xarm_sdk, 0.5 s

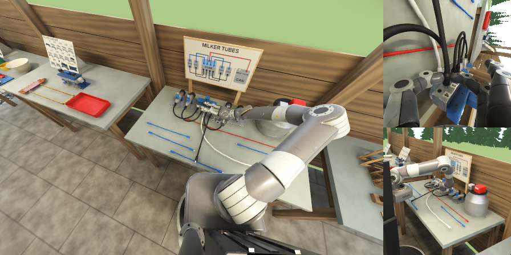R 647 42 92, 33 78 -53, 18 50 85, 10, tips 0 -19 157, 30 95 176, 0 15 160, -30 106 172. Base. Head 2 56. Camera 12 158 863, 56 2 -83, 3 -100 0
arm.set_servo_cartesian([647.2, 42.0, 91.5, 121.9, 1.4, 157.9])
arm.set_gripper_position(55)
arm.move_thumb(0.0, -18.5, 156.7)
arm.move_index(30.3, 94.5, 176.2)
arm.move_middle(0.0, 14.6, 159.7)
arm.move_ring(-30.3, 105.6, 171.9)
base.move(0.0, 0.0, 0.0)
head.move(2.0, 56.0)

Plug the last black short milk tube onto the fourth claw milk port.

arm.set_servo_cartesian([652.2, 39.3, 71.8, 121.9, 2.5, 156.4])
arm.set_gripper_position(0)
arm.move_thumb(0.0, -2.0, 147.3)
arm.move_index(30.3, 94.3, 176.3)
arm.move_middle(0.0, -12.5, 142.5)
arm.move_ring(-30.3, 108.9, 169.3)
base.move(0.1, 0.0, 0.0)
head.move(2.0, 55.9)
